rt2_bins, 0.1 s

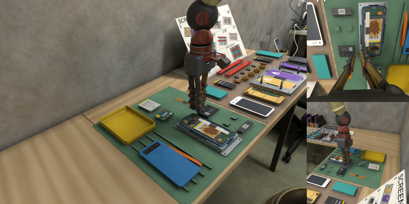R 573 98 56, 1 -1 -100, 46 89 0, 18. Camera 479 691 437, 34 -78 -52, -93 -35 -9

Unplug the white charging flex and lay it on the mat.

0 118 140 129 128 128 128 221
